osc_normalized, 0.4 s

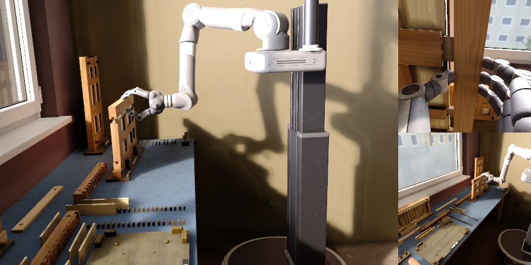R 704 -140 283, 100 -2 -4, 4 0 100, 45, tips 0 -30 175, 30 38 178, 0 38 179, -30 38 179. Base. Camera 423 1704 529, -2 -98 -21, -100 3 -4

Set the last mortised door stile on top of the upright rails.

[0.000, 0.000, 0.000, 0.000, 0.000, 0.000, 0.25, 0.000, -0.071, 0.007, 0.000, 0.059, 0.003, 0.000, 0.060, 0.003, 0.000, 0.060, 0.003, 0.000, 0.000, 0.000]
